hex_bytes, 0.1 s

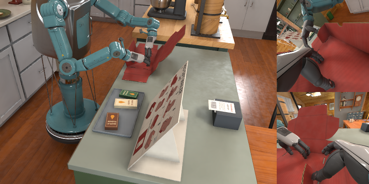R 40 694 1362, 20 71 68, 96 0 -28, 75, tips 14 3 125, 21 92 125, 4 93 125. L 100 722 1487, 11 99 -3, 22 1 98, 75, tips 15 -2 125, 21 -92 125, 4 -92 125. Base. Camera 739, 2 56 83, 100 -4 0

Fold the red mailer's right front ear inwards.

84F7BC8508358027C83BB8008008008008008008008008008008008008008008002FB800800800800800800800800800800800800
